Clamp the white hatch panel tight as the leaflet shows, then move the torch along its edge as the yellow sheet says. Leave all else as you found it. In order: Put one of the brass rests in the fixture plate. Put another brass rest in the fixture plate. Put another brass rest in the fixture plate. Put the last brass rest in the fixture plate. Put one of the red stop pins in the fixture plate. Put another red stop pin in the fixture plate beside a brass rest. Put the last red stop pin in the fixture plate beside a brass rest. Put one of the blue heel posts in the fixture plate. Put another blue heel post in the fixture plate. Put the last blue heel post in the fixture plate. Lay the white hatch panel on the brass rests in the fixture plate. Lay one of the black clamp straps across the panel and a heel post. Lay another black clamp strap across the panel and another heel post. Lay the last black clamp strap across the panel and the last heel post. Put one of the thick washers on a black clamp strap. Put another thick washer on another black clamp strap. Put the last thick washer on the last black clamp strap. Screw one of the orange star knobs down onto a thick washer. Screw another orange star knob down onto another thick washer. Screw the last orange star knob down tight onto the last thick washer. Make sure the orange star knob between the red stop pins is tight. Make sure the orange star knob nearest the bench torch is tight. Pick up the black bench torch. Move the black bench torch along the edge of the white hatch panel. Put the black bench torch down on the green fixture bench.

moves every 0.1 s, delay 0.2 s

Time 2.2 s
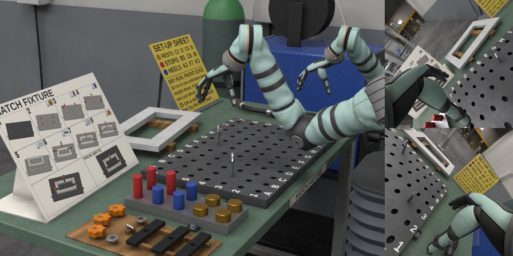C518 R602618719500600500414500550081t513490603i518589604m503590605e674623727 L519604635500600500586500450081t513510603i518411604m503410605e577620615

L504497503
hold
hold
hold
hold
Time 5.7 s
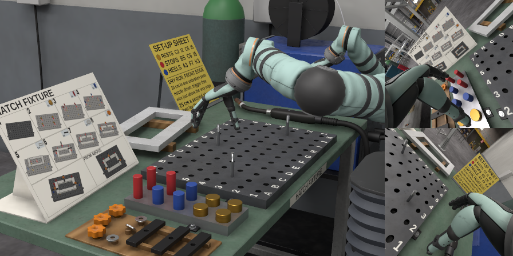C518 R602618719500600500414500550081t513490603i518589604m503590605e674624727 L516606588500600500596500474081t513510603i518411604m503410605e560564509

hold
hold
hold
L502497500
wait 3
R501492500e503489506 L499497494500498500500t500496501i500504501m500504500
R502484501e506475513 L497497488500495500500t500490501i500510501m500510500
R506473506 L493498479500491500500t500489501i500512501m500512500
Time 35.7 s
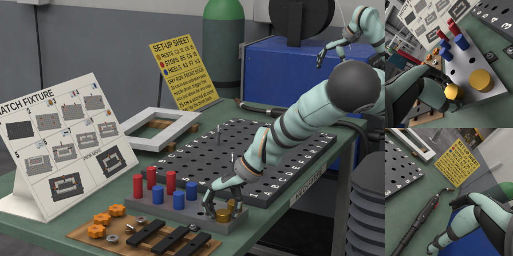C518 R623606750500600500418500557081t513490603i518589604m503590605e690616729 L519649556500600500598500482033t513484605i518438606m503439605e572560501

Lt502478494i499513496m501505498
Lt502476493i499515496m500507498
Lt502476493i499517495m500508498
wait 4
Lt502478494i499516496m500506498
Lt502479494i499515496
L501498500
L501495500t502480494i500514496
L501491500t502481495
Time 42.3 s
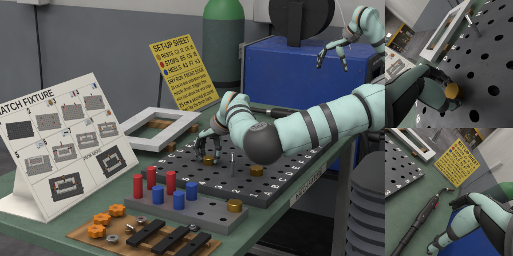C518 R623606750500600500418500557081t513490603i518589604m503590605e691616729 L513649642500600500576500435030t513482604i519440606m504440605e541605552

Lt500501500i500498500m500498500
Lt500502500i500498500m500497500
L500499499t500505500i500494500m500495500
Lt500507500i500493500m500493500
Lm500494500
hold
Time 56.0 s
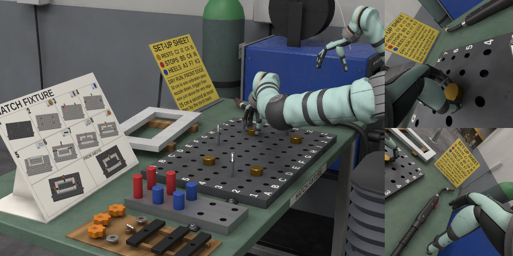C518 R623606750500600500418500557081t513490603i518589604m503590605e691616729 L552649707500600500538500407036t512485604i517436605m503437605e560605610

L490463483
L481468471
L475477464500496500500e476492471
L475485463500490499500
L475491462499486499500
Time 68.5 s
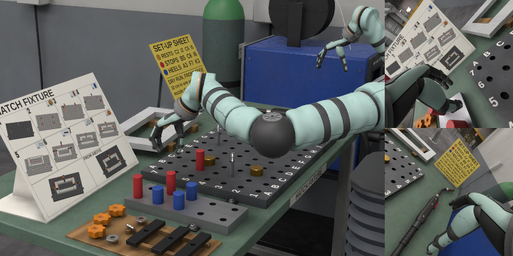C518 R623606750500600500418500557081t513490603i518589604m503590605e691616729 L485629606500600501594500465036t512485604i517436606m503436605e543593532

L474509469500492501500
L480515476
L489523486
L498528496
L501524499
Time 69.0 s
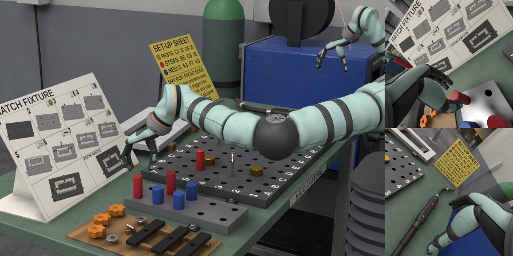C518 R623606750500600500418500557081t513490603i518589604m503590605e691616729 L469634587501600501598499482036t512485604i517436606m503436605e544594530

L501516500
L501508500
hold
hold
hold
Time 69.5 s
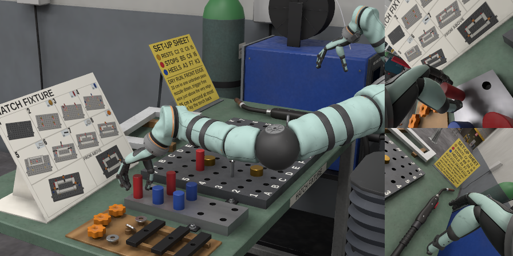C518 R623606750500600500418500557081t513490603i518589604m503590605e691616729 L468645586500600501598500482036t512485604i517436606m503436605e545599531

Lt500493500i500506500m500505500
L502499499t500489500i500512500m500511500
Lt500495500i500503500m500501500
Lt501488497i500508498m500504499
Lt500501500i500502499m500503500
Lt501495499i500506499m500503500
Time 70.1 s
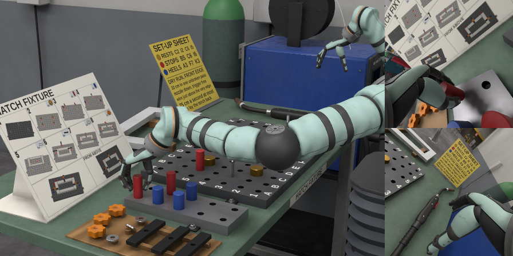C518 R623606750500600500418500557081t513490603i518589604m503590605e691616729 L468645586500600501598500482023t512478605i517443606m503442605e545599530

L501498500t501488497i500511497m501504499
Lt502478492i499517495m501506497
Lt503478492
Lt503478492i499517494m500506498
hold
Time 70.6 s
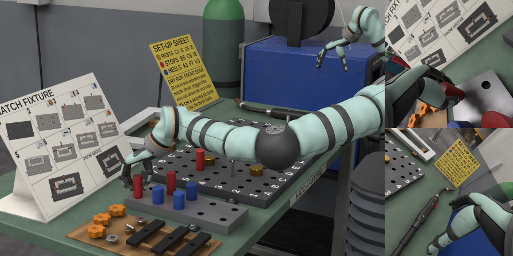C518 R623606750500600500418500557081t513490603i518589604m503590605e691616729 L468645586500600501598500482017t512475604i518445605m504446604e545599530

Li500518494
hold
hold
hold
hold
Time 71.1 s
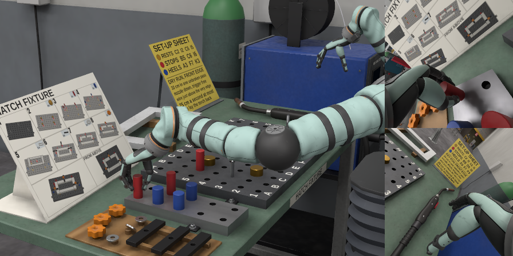C518 R623606750500600500418500557081t513490603i518589604m503590605e691616729 L468645586500600501598500482016t512475604i519446606m503447604e545599530

L501496500t504479492i498516494m500504499
L501493500
L501490499t504480493i498515495
L502487499t504481493
L502485500t504482494m500503499
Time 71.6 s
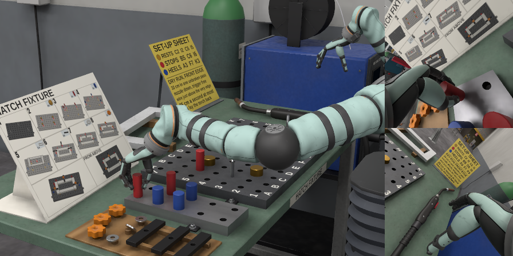C518 R623606750500600500418500557081t513490603i518589604m503590605e691616729 L468645586500600501598500482016t512475604i519445606m503447604e545599530

L501484500i499515495e498491501
L501488500t503483494i499514495
L501493499t502484495m501502499
hold
hold
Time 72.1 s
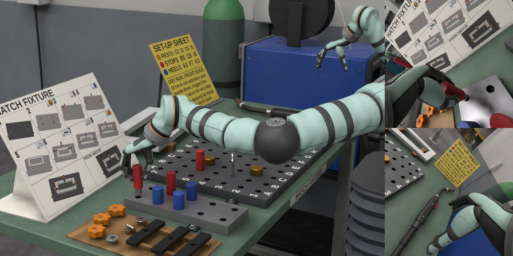C518 R623606750500600500418500557081t513490603i518589604m503590605e691616729 L468639586500600501598500482017t513475604i518445606m503447605e545595530

Lt503483494
L503497503500501500500t503481494i499515495m500503499
L506497508500503500500t503480493
L511496517500506500500t503479492i499516494m500504498
L518495529500510500500i499517494
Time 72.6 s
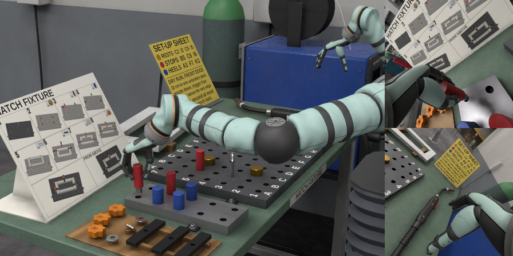C518 R623606750500600500418500557081t513490603i518589604m503590605e691616729 L468638587500600501598500481017t513475604i518445606m504447604e545595530

L523494538500513500500
L526493544500515500500t503480493
L527493546500516500500
L527493546500516500500
L527493545500516500500t503481493i499516494m500503499
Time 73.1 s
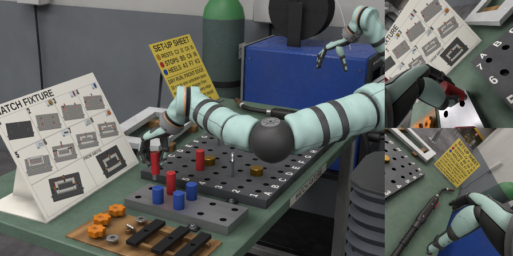C518 R623606750500600500418500557081t513490603i518589604m503590605e691616729 L479636607500600500591500459016t513475604i518445606m504447604e543597534

L526494543500517500500
L524494540501517500500t503482494i499515495
L521495534501517500500
L518497529501516500500t503483494m500502499
L516498526500514500500
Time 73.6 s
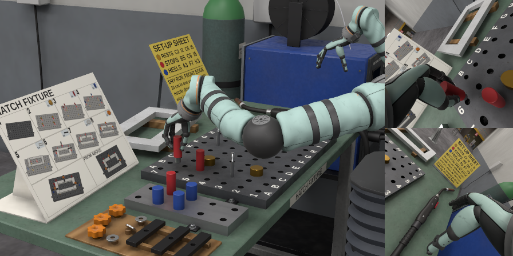C518 R623606750500600500418500557081t513490603i518589604m503590605e691616729 L493634631500600500574500433016t513475604i519445606m503447604e540599546

L516500526500510500500
L518504529
L515507524
L508509512
L504508503
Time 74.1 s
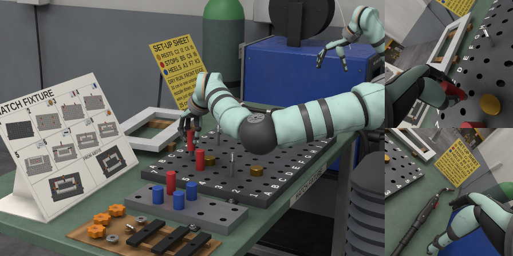C518 R623606750500600500418500557081t513490603i518589604m503590605e691616729 L502636647500600500560500420016t513475604i519445606m503447604e539601557

hold
hold
hold
hold
L500498499t503482494i498516494m500503499
L499499498
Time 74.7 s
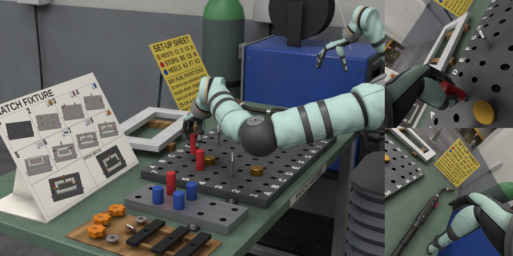C518 R623606750500600500418500557081t513490603i518589604m503590605e691616729 L503639649500600500561500420016t513475604i519445606m503447604e540603560

L499501498
L500504498
L501506499
L501507499
L501508499
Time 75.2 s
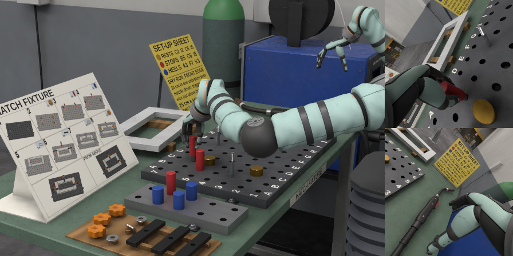C518 R623606750500600500418500557081t513490603i518589604m503590605e691616729 L502641648500600500561500420016t513475604i518445606m503447604e540604560

L501507499
L500503499
hold
hold
hold
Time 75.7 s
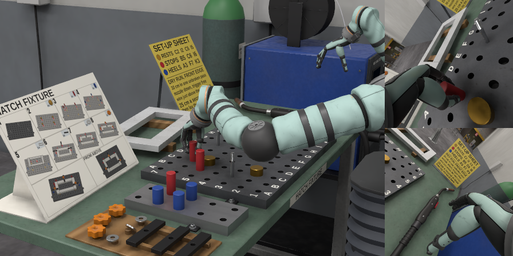C518 R623606750500600500418500557081t513490603i518589604m503590605e691616729 L502645648500600500561500420016t514475604i518445606m503447604e541606560

L501499499t501486496i499512496m500501500
Lt500495499i500504499
Lt500501500i500499500m500499500
Li500498500
L500499499t500501500i500498500m500497500
Lt500502500i500498500m500497500
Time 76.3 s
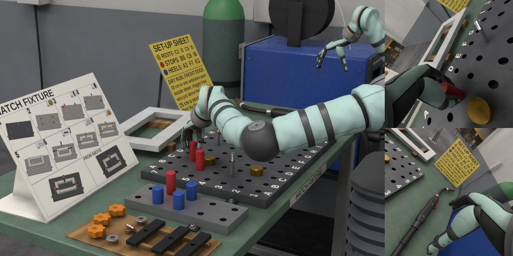C518 R623606750500600500418500557081t513490603i518589604m503590605e691616729 L502645648500600500561500420019t513477605i518444606m503447604e541606560

Lt500505500i500495500m500494500
Lt500508500i500493500m500492501
Lt500506500
Li500497500
hold
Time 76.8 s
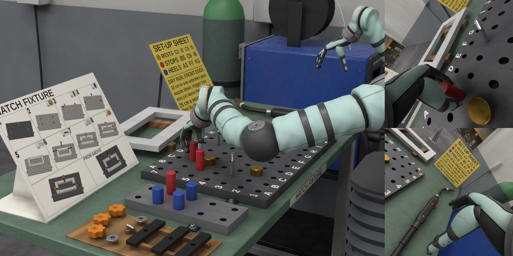C518 R623606750500600500418500557081t513490603i518589604m503590605e691616729 L502646648500600500561500420032t513483605i518438606m503440605e541606560

Lm500499500
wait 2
L501497499
L501492499
L500485499
L500476499
L501471497
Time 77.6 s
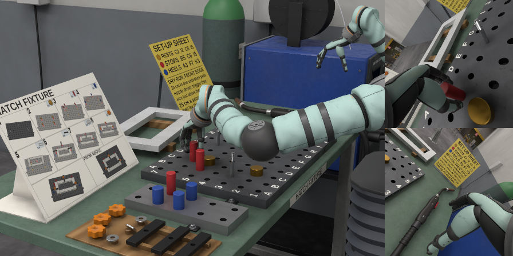C518 R623606750500600500418500557081t513490603i518589604m503590605e691616729 L502645648500600500561500420036t513485605i518436606m503437605e541606560

L498472488
L495478479
L494486472500497500500
L493492469500493499500
L493495468500488499500
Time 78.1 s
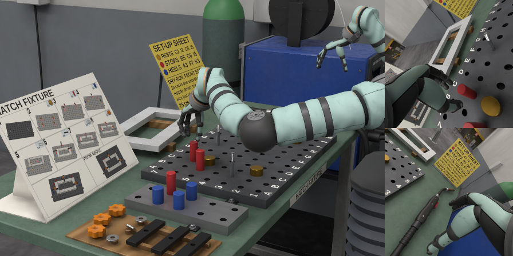C518 R623606750500600500418500557081t513490603i518589604m503590605e691616729 L501632645500600500561500421036t513485605i518436606m503437605e539599556

L493496468500484500500
L492497464500483500500
L490497459500483500500
L490499456500483500500
L490499457500483500500
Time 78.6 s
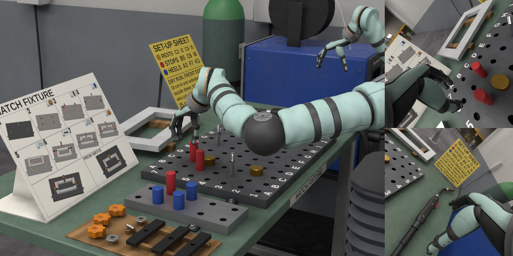C518 R623606750500600500418500557081t513490603i518589604m503590605e691616729 L497629626500600501578500437036t513485605i518436606m503437605e541596542

L491500462499483500500
L492501467499484499500
L493502470500487499500
L494504470500491500500
L494509472
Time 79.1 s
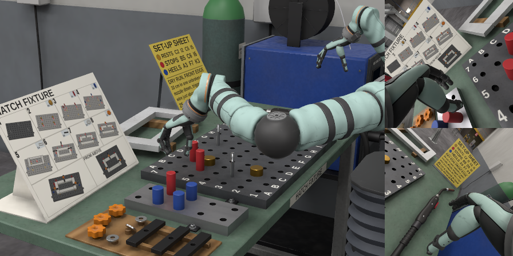C518 R623606750500600500418500557081t513490603i518589604m503590605e691616729 L491630605500600501594500465036t513485605i518436606m503437605e545592528

L495515476
L497522486
L499527495
L501524500
L501516500
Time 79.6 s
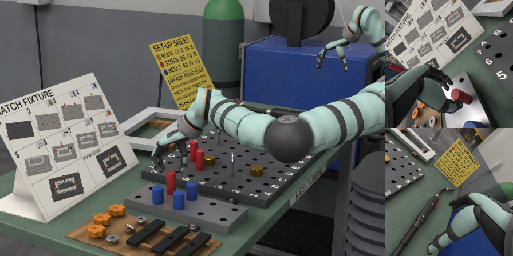C518 R623606750500600500418500557081t513490603i518589604m503590605e691616729 L488637592500600501596500473036t513485605i518436606m503437605e549592521

L501507500
hold
hold
L501498499500499500500
hold
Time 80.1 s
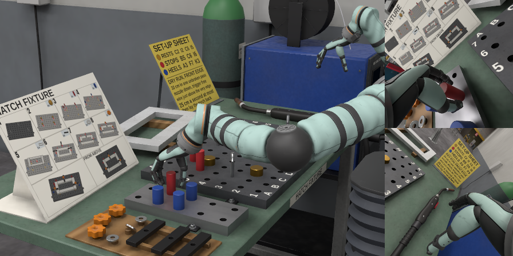C518 R623606750500600500418500557081t513490603i518589604m503590605e691616729 L488645592500600501596500473036t513485605i518436606m503437605e550596521

hold
Lt500497500i500504500m500503500
Lt500491500i500510500m500508500
L502499499t500497500i500503500m500501500
Lt500489498i500507498m500503499
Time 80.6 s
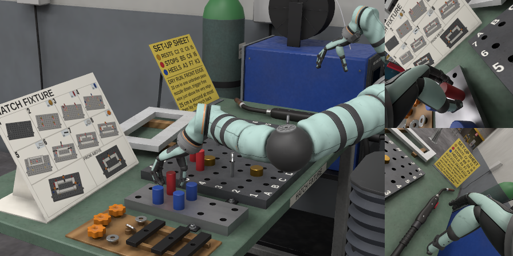C518 R623606750500600500418500557081t513490603i518589604m503590605e691616729 L488645592500600501596500473034t513484605i518438606m503438605e550596521

Lt500497500i500505500m500504500
Lt500496500i500505500
Lt500503500i500499500
Lt500498500i500504499m500501500
Lt501488497i499510497m501503499
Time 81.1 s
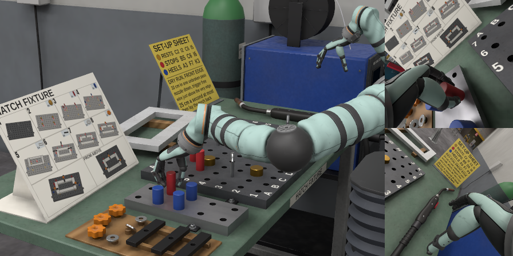C518 R623606750500600500418500557081t513490603i518589604m503590605e691616729 L488645592500600501596500473021t513477604i518444606m503444605e550596521

Lt502479493i499516495m501505497
Lt502477491i499517494m501506497
Lt502480493i499516495
Lt501485496i499513496m500504499
hold
Lt502485495
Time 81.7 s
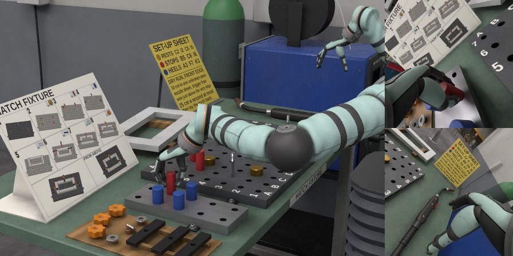C518 R623606750500600500418500557081t513490603i518589604m503590605e691616729 L488646592500600501596500473017t513475604i518446605m504446604e550596521

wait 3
L501498500
L501495500
L501491499
L501488499t502483494i500514495
L501487500t502481493i500516494m500505498
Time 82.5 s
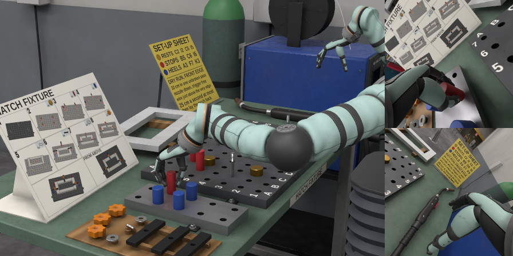C518 R623606750500600500418500557081t513490603i518589604m503590605e691616729 L488645592501600500596500473017t513476604i518446606m503446605e550596521

L501485500t502479492i499517494m500506498
L501485499t503478492i498517494
L501490499
Lt503479492
hold
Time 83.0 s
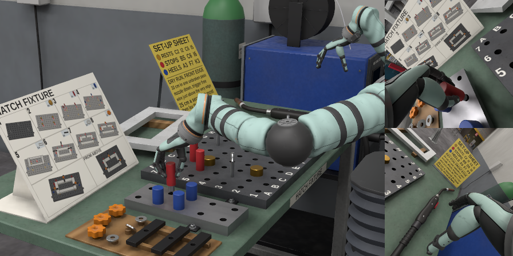C518 R623606750500600500418500557081t513490603i518589604m503590605e691616729 L488639592500600501596500473016t512475604i518446606m503447605e549593521

Lt503481494i499515495m501504499
L501496500t502483494i499514495
L501491500t502484495m500503499
L502484502t502485495i500513495
L505474509t502486496i500513496
